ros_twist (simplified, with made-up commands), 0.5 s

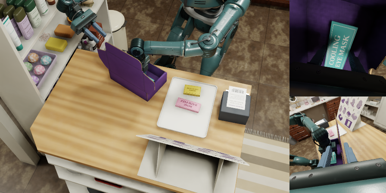R 626 -120 1091, -1 91 -42, 100 2 1, 35. L 542 12 836, 0 0 -100, -100 -1 0, 61. Base. Camera 1246 690 2051, -42 -39 -82, -63 77 -4

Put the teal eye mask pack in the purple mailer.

right_twist: {linear: {x: 0.000, y: 0.000, z: 0.000}, angular: {x: 0.00, y: 0.00, z: 0.00}}
right_gripper: {position: 0.035}
left_twist: {linear: {x: -0.005, y: 0.006, z: 0.061}, angular: {x: 0.01, y: 0.00, z: 0.00}}
left_gripper: {position: 0.070}
cmd_vel: {linear: {x: 0.000, y: 0.000}, angular: {z: 0.000}}
